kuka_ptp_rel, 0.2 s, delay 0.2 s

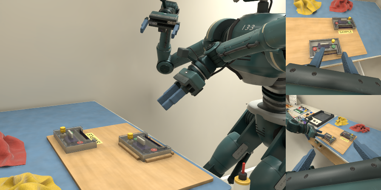R joints 54 37 -11 132 -97 89 2, 399 -106 338, 46 75 -47, 88 -45 15, 110. L joints 112 56 -121 137 -142 67 93, 460 191 138, 74 -5 -67, -7 -100 0, 50. Torso joints 317. Base. Camera 713 972 350, -23 -95 -23, -97 23 1

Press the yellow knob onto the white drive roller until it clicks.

END
